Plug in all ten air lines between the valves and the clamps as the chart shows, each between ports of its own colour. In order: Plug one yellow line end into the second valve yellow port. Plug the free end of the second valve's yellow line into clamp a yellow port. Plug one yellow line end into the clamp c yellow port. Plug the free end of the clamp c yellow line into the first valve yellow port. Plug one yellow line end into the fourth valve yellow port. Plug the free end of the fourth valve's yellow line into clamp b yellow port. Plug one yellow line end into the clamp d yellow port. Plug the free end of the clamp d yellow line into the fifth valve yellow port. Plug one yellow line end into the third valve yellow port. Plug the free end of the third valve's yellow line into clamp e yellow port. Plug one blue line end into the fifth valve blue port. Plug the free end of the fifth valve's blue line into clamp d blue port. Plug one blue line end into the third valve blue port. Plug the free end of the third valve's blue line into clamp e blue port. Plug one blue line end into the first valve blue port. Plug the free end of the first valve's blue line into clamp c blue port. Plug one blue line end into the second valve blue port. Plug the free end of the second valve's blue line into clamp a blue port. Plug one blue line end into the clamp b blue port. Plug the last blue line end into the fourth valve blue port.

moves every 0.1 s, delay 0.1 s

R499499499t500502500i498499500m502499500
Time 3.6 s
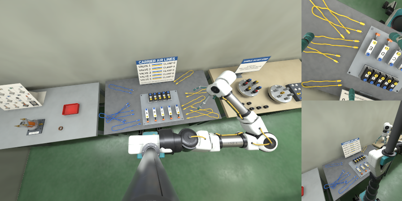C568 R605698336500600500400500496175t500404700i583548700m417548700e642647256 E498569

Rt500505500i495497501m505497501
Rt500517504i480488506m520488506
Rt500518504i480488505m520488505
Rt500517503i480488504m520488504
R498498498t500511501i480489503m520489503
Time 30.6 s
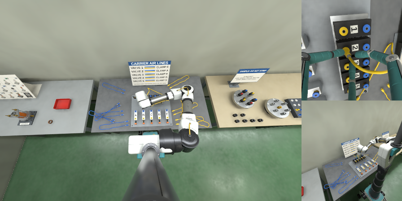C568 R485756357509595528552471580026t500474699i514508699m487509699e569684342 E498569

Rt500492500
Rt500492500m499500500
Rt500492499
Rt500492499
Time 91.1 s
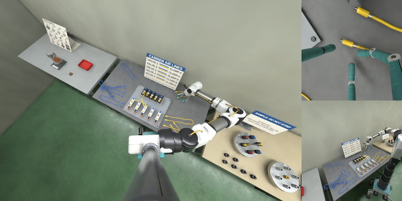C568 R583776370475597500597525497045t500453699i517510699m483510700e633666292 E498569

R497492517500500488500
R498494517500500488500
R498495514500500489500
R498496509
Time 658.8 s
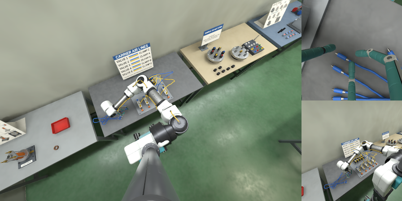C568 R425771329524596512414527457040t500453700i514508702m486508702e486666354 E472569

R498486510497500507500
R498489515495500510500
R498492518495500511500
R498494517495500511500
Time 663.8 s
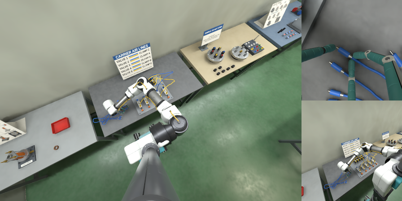C568 R424781336523596514419526448032t500453700i508505700m491505700e486671353 E472569

Ri502501502m496502502
Ri503501502m495502502
hold
hold
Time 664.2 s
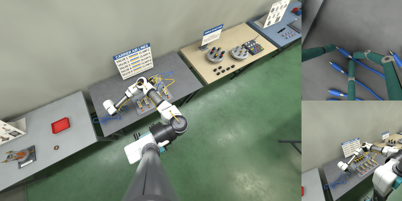C568 R424781336522596514419526448032t500453700i508505700m490505700e486671353 E472569

hold
R501492499
R501484499
R501476497501502500500
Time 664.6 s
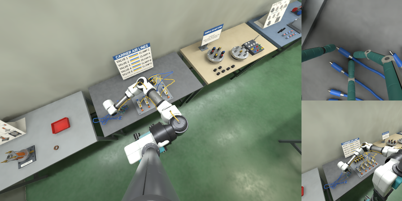C568 R424779336523596514419526448037t500453700i511506702m487507701e486670354 E472569

R501474491501504500500
R503480480500508501500
R502489481500507500500
R502496487500505500500
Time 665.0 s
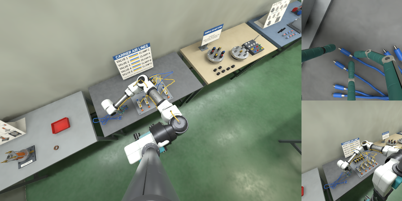C568 R425772331523597513415526454037t500453700i511506702m486507702e487667355 E472569

R500499495
hold
hold
Ri504503499m496503499
hold
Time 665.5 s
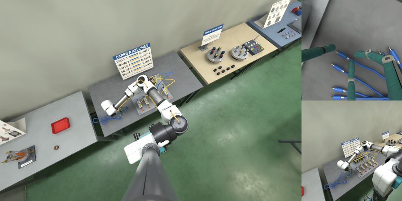C568 R425772330523597512414526456037t500453700i511506702m486507702e487667354 E472569

Ri504503499m497503499
Ri503502499m499501499
Rm500500499
hold
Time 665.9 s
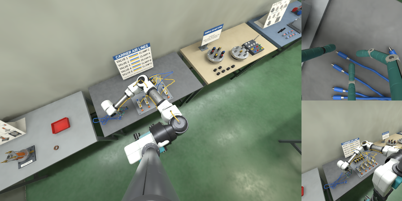C568 R425772330523597512414526456044t500453700i516510700m483510700e487667354 E472569

hold
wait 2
R500492499
R499486500500500501500
R499483505499500504500
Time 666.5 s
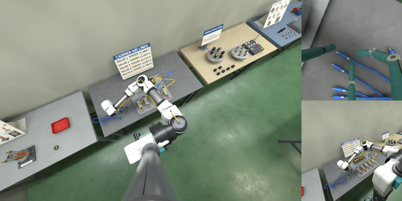C568 R425771330523597512414526456045t500453700i517510700m483510700e487666355 E472569

R498486510497500506500
R498489515495500509500
R497492517494500510500
R498494517495500510500
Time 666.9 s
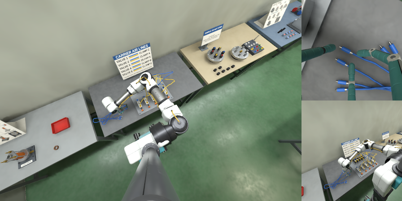C568 R424767335514599508412516455045t500453700i517510700m483510700e495664360 E472569

R498496515495500509500
R498497509497500506500
hold
R499499499500500501500
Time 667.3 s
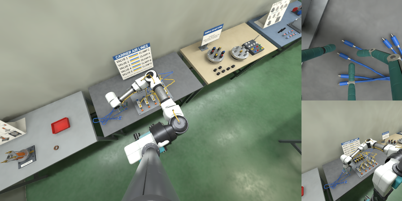C568 R422766338506600503411507454045t500453700i517510700m483510700e501665362 E472569

R499499498
hold
R500500499
R500503497501498497500
R501507495503497494500
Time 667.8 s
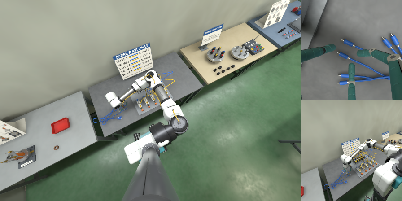C568 R422766338505600503411506454045t500453700i517510700m483510700e501665362 E472569

R501512491505495491500
R501515490507494489500
R501519490506494490500
R501519492505495492500e476506486
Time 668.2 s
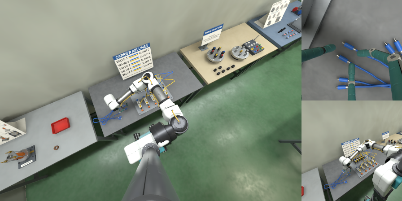C568 R423770337515598509416518450045t500453700i517510700m483510700e492667358 E472569

R501514495503497495500e486505491
hold
hold
hold
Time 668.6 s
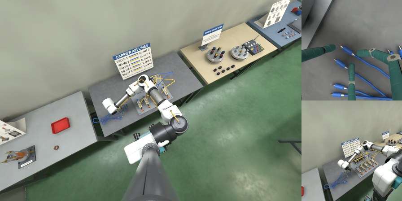C568 R425775336521597513419525447045t500453700i517510700m483510700e489668355 E472569

hold
Ri496498500m504498500
hold
Ri497498500
hold
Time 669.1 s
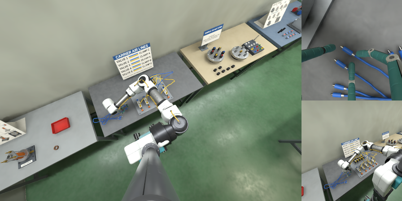C568 R425775336521597513419524447039t500453700i513508700m486508700e489668356 E472569

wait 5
R498505499
R497510499501501499500
R498513499
R498512499
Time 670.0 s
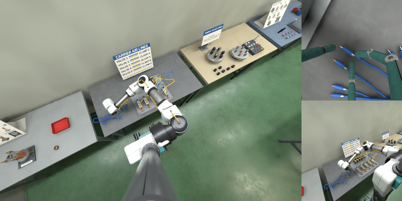C568 R424776336521597513419525448039t500453700i513508700m487508700e488669355 E472569

R499510498
R499509498
hold
R500502499
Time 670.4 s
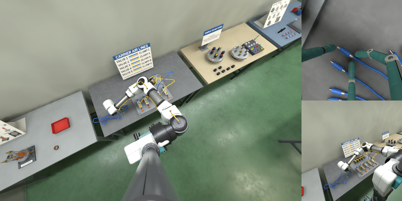C568 R424780336522597514418526448039t500453700i513508700m487508700e487672354 E472569

hold
hold
Ri492495499m508496499
hold
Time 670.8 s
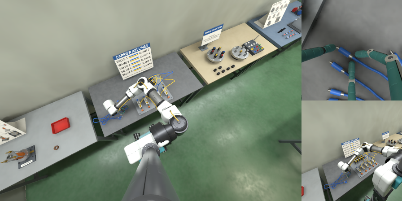C568 R424781336521597514418525448038t500453700i513507700m487508699e487672353 E472569

Rm508495499
Rm506497499
hold
hold
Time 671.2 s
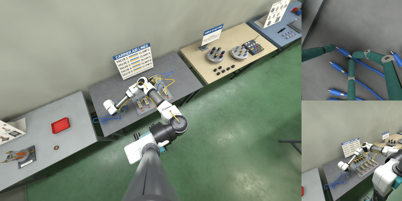C568 R424781336521597514418526448030t500453700i509503700m493503700e487672354 E472569

hold
hold
hold
R500491499
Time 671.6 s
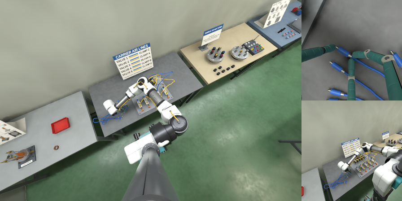C568 R424781336521597514418526448030t500453700i509503700m493503700e487672354 E472569

R500483498
R500475496500501500500
R501474491500503500500
R503480479500508500500e498490501
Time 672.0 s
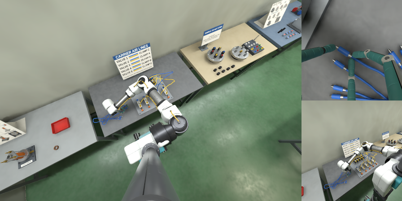C568 R424776335521597514418525449030t500453700i509503700m493503700e488670354 E472569

R505489468500513500500
R506495459499517500500
R507498455499519500500
R508499454500520500500
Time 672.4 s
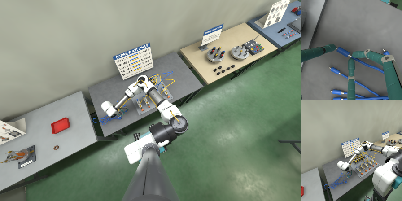C568 R426772323523597509410525465030t500453700i509503700m493503700e487669354 E472569

R508499454500520500500
R507502457500518500500e494508494
R506505462500516500500
R505511474500511500500
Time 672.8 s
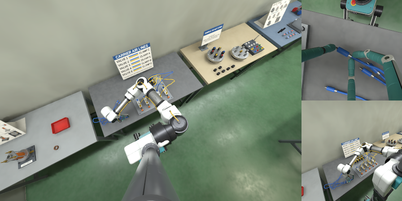C568 R429772308524597504404525485030t500453700i509503700m493503700e484672352 E472569

R503516484
R501520494
R500519498
R500513499
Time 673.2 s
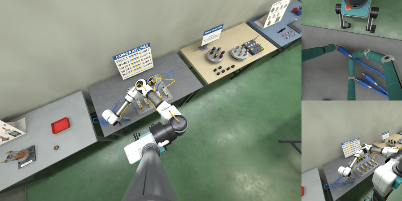C568 R430779304525597503404525490030t500453700i509503700m493503700e484676350 E472569

hold
R499501499500500500500
hold
hold
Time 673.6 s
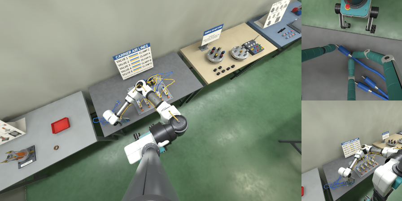C568 R430780304525597503404525490030t500453700i509503700m493503700e484677350 E472569

Ri504505499m495504499
hold
Ri505505500m494504500
Ri505503501m493504501
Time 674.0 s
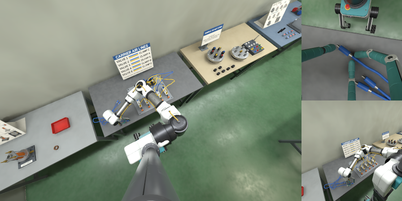C568 R430780304525597503404525490037t500453700i512507699m489507699e484677350 E472569

Ri504502501
hold
hold
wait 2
R500493499
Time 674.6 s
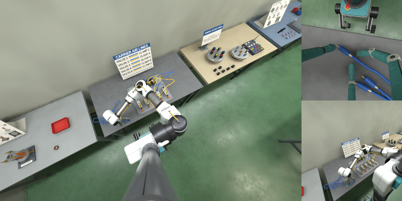C568 R430780304525597503404525490044t500453700i517509700m483510700e484677350 E472569

R500487500500500501500
R499484504500500504500
R498486509499501506500
R498490514499500509500
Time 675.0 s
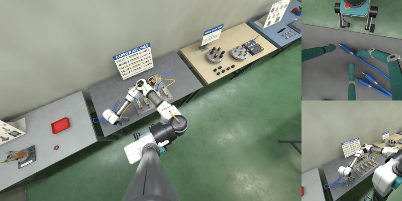C568 R430777305522598503403522490044t500453700i517509700m483510700e485676351 E472569

R498492516499500510500
R498494516499500511500
R498495514499500510500
R498497509
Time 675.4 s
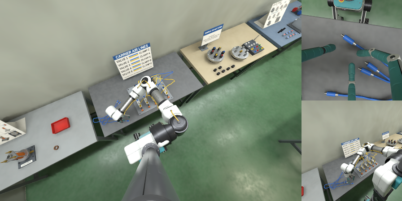C568 R428774311509600501401509490044t500453700i517509700m483510700e495674358 E472569

hold
R499499500500500501500
hold
hold
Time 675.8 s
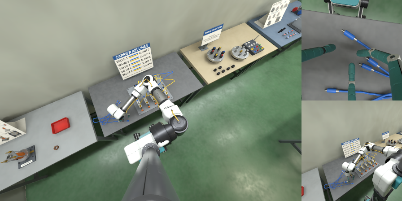C568 R427774313506600500401506490044t500453700i517509700m483510700e497674359 E472569

R496497504500497499500
R492494510500492498500
R486490518501487498500
R483488523501483497500e489483498
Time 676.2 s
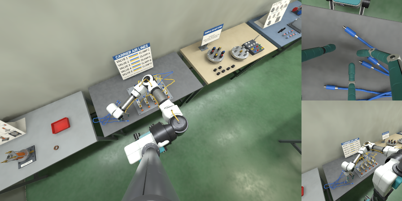C568 R425772316507600501402507483044t500453700i517509700m483510700e495672358 E472569

R480488528501480497500e487482497
R478489531501479496500
R478493531502478496500
R478495531502478497500
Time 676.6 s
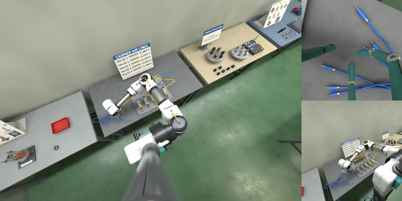C568 R418769327511599504409512459044t500453700i517509700m483510700e490666357 E472569

R479498531503477497500
R479499532503477497500
R479499532503477497500
R478500532503478497500
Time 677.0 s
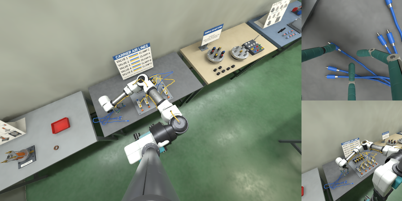C568 R411769338513599510424516437044t500453700i517509700m483510700e485665354 E472569

R478502531503478498500e483498489
R479505530504478498500
R480509529504479498500
R483512526504481499500
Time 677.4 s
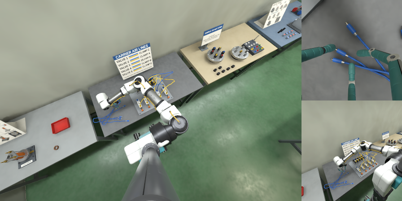C568 R404771350513598517444521420044t500453700i517509700m483510700e480665350 E472569

R485513522503484499500
R489511517502487499500
R493507510502492500500
hold
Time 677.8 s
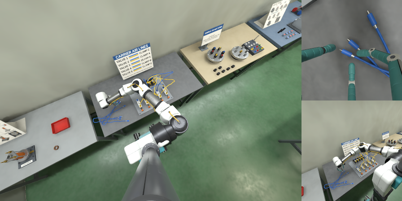C568 R400775357511597521457523413044t500453700i517509700m483510700e477668347 E472569

R499500500
hold
R500499499500500500500
hold
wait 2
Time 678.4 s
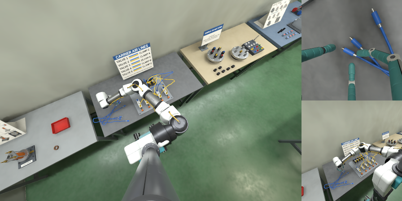C568 R400775358510597522459524412044t500453700i517509700m483510700e477669347 E472569

R499499498
hold
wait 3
Ri497498500m504498500
hold
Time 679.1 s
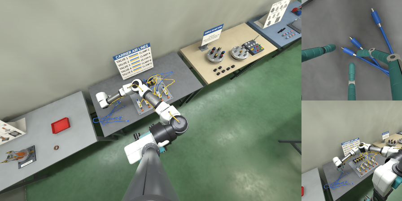C568 R399775357510597522459524412043t500453700i516509700m484509700e477669347 E472569

Rm503498500
hold
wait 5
R500502498501497499500
R499504496501494499500
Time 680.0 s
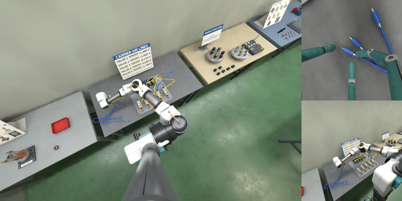C568 R399775357510597522459524412039t500453700i514508700m487508699e477669347 E472569

R499507495502492499500
R499508495502493499500
R500508496501495500500
R500508496501497500500
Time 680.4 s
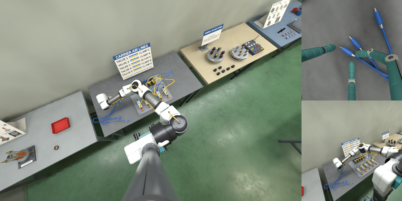C568 R399778357510597524466526409039t500453700i514508700m487508699e476670346 E472569

R500508498
R500508498
R500505499
hold
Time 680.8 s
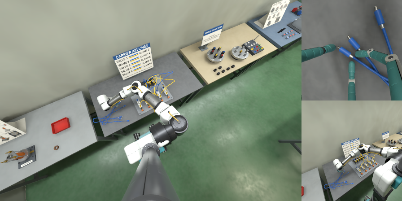C568 R399781356509596525468526409039t500453700i513507700m487508699e476672345 E472569

Ri501501500
R500500499i502502500
Ri503503501
Ri503502501m508496499
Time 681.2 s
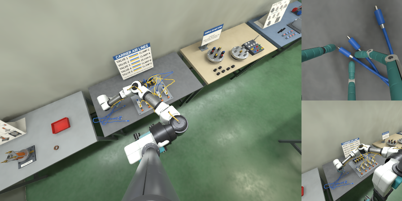C568 R399781356509596525468527409038t500453700i512507699m487508699e476672345 E472569

Ri495497501
Rm508496499
Rm504497499
Ri497498500m504498499
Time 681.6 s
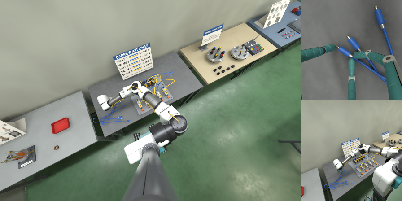C568 R399781356509596525468526409030t500453700i509505700m494503699e476672345 E472569

hold
hold
hold
hold
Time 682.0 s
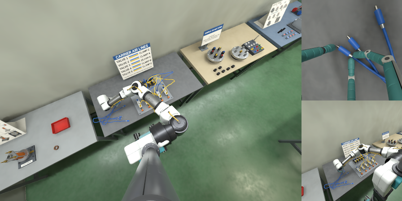C568 R399781356509596525468526409030t500453700i509505700m494502699e476672345 E472569

hold
R500490499
R500482499e501487504
R500474499e502482506
